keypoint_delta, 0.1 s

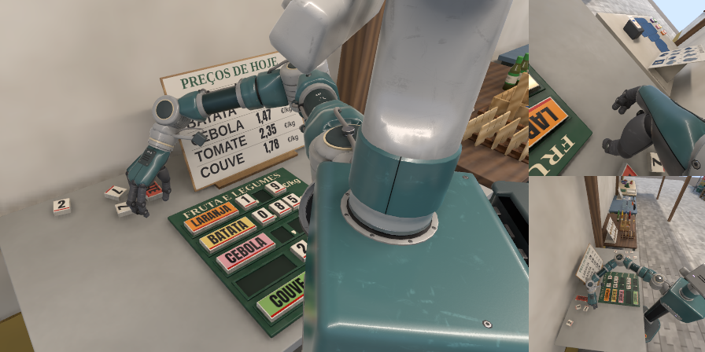R -247 597 721, 1 100 0, -58 0 -82, 53, tips 15 12 124, 24 81 125, 7 81 125, -10 40 66, -21 39 59. Base. Camera 1536, 2 58 82, 100 -3 0

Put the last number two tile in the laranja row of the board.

R457499504521500481474500518t500499500i500500500m500500500r500500500l500500499 B500500500
